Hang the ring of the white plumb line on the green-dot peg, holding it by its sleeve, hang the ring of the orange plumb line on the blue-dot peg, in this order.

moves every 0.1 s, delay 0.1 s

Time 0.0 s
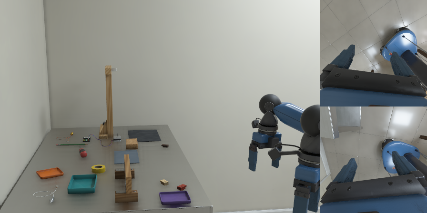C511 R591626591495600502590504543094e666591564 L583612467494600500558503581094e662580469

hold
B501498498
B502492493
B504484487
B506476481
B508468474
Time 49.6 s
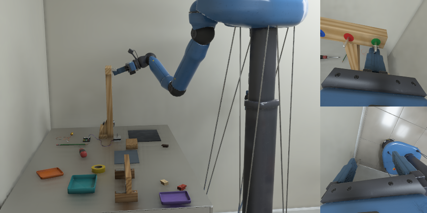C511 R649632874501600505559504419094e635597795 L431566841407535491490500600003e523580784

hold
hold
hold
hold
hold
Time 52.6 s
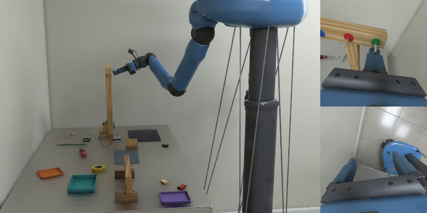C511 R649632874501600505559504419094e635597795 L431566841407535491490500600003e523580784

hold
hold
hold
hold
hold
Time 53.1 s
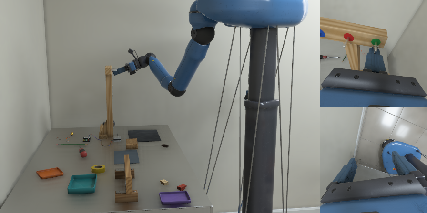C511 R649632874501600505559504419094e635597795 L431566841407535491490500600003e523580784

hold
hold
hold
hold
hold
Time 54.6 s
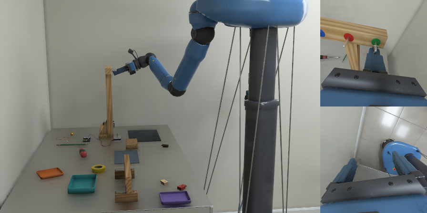C511 R649632874501600505559504419094e635597795 L431566841407535491490500600003e523580784

hold
hold
hold
hold
hold
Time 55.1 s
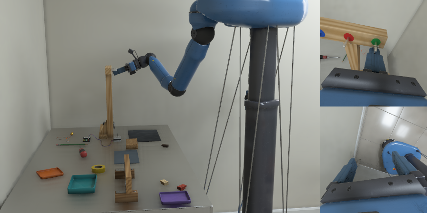C511 R649632874501600505559504419094e635597795 L431566841407535491490500600003e523580784

hold
L500500500500500500527
hold
hold
hold
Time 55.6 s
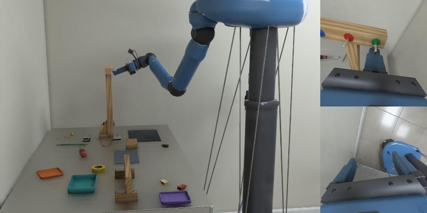C511 R649632873501600505559504419094e635597795 L431566841407535491490500600003e523580784

hold
hold
hold
L504499500
L510499501
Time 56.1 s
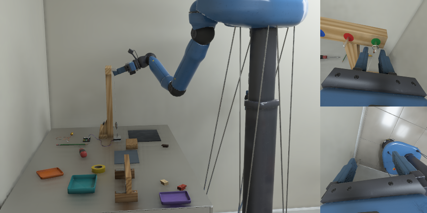C511 R649632874501600505559504419094e635597795 L431566841407535491490500600030e523580784

L521500502
L531500503
L536499504
L537499504
L529499503
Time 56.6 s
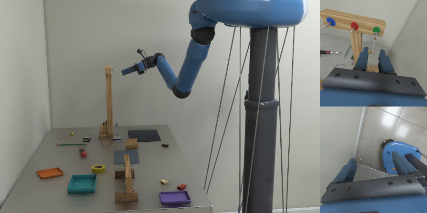C511 R649632873501600505559504419094e635597795 L446566842407535491491500600030e529583783

L519500502
L509500501
hold
L500500500
hold
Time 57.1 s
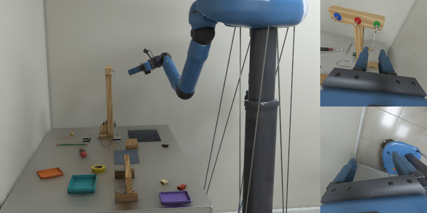C511 R648632874501600505559504419094e635597795 L453566843407535491490500600030e534584783

hold
hold
hold
L500500501
hold
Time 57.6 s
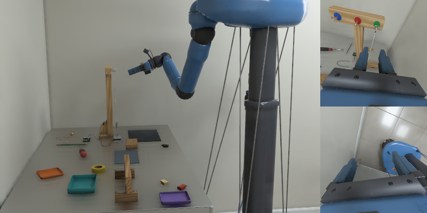C511 R649632874501600505559504419094e635597795 L453566843407535491490500600030e534584783

hold
hold
hold
hold
hold
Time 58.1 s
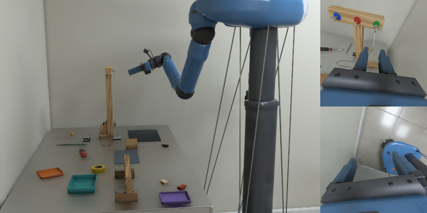C511 R649632874501600505559504419094e635597795 L453566843407535491490500600030e534584783

hold
hold
hold
hold
hold
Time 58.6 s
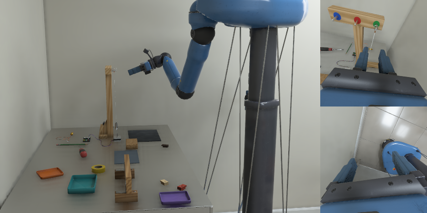C511 R649632874501600505559504419094e635597795 L453566843407535491490500600030e534584783

hold
hold
hold
hold
hold
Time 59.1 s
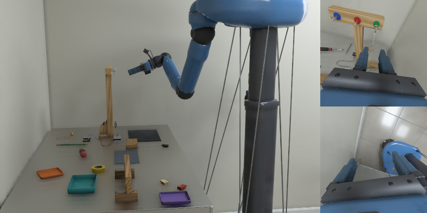C511 R649632874501600505559504419094e635597795 L453566843407535491490500600030e534584783

hold
hold
hold
hold
hold
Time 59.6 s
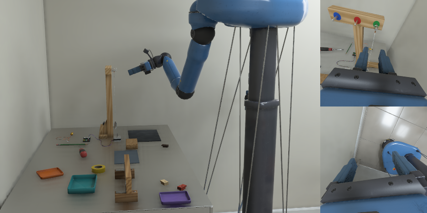C511 R649632874501600505559504419094e635597795 L453566843407535491490500600030e534584783

hold
hold
hold
hold
hold
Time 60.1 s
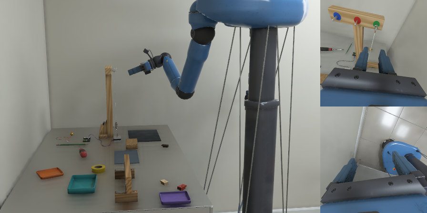C511 R649632874501600505559504419094e635597795 L453566843407535491490500600030e534584783

hold
hold
hold
hold
hold
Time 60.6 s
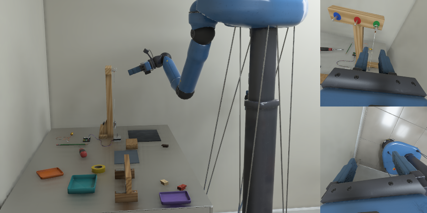C511 R649632874501600505559504419094e635597795 L453566843407535491490500600030e534584783

hold
hold
hold
hold
hold
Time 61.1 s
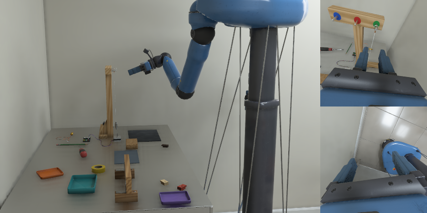C511 R649632874501600505559504419094e635597795 L453566843407535491490500600030e534584783

hold
hold
hold
hold
hold
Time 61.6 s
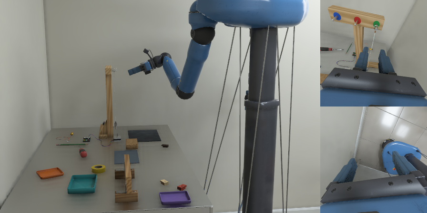C511 R649632874501600505559504419094e635597795 L453566843407535491490500600030e534584783

hold
hold
hold
hold
hold
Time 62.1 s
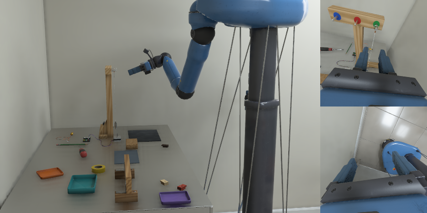C511 R649632874501600505559504419094e635597795 L453566843407535491490500600030e534584783

hold
hold
hold
hold
hold
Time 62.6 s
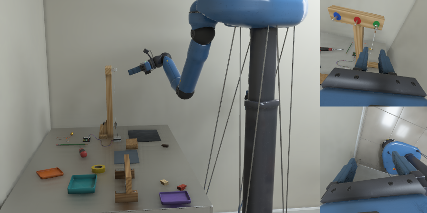C511 R649632874501600505559504419094e635597795 L453566843407535491490500600030e534584783

hold
hold
hold
hold
hold
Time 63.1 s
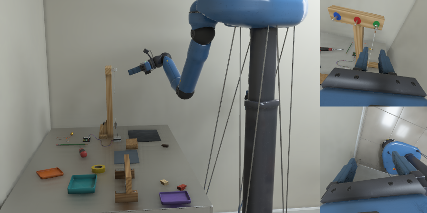C511 R649632874501600505559504419094e635597795 L453566843407535491490500600030e534584783

hold
hold
hold
hold
hold
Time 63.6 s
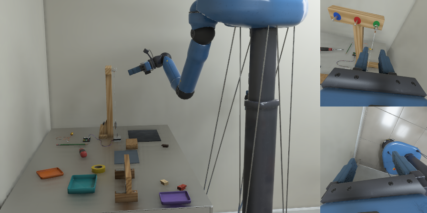C511 R649632874501600505559504419094e635597795 L453566843407535491490500600030e534584783

hold
hold
hold
hold
hold
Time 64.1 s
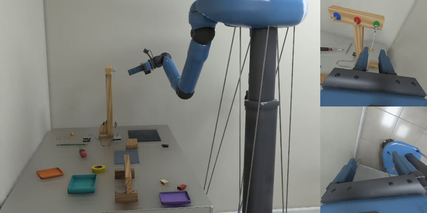C511 R649632874501600505559504419094e635597795 L453566843407535491490500600030e534584783

hold
hold
hold
hold
hold
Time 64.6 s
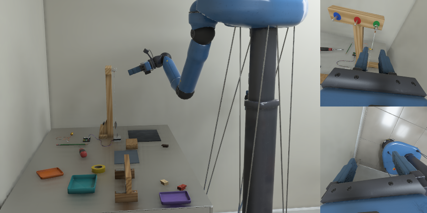C511 R649632874501600505559504419094e635597795 L453566843407535491490500600030e534584783

hold
hold
hold
hold
hold
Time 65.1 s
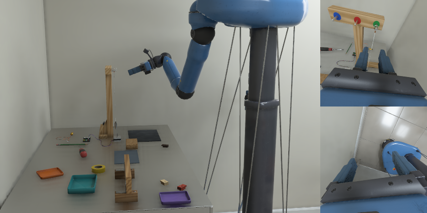C511 R649632874501600505559504419094e635597795 L453566843407535491490500600030e534584783

hold
hold
hold
hold
hold
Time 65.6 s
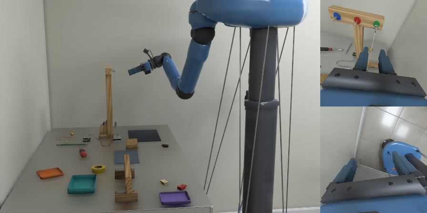C511 R649632874501600505559504419094e635597795 L453566843407535491490500600030e534584783

hold
hold
hold
hold
hold
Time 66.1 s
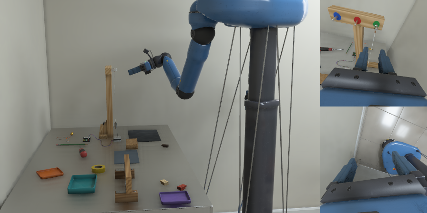C511 R649632874501600505559504419094e635597795 L453566843407535491490500600030e534584783

hold
hold
hold
hold
hold
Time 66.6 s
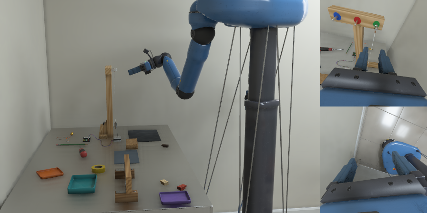C511 R649632874501600505559504419094e635597795 L453566843407535491490500600030e534584783

hold
hold
hold
hold
hold
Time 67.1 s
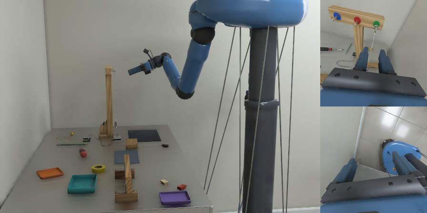C511 R649632874501600505559504419094e635597795 L453566843407535491490500600030e534584783

hold
hold
hold
hold
hold
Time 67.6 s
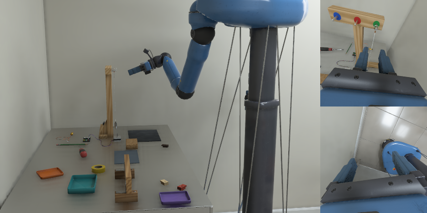C511 R649632874501600505559504419094e635597795 L453566843407535491490500600030e534584783

hold
hold
hold
hold
hold
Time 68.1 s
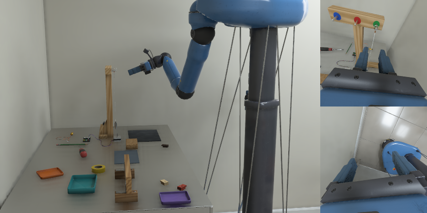C511 R649632874501600505559504419094e635597795 L453566843407535491490500600030e534584783

hold
hold
hold
hold
hold
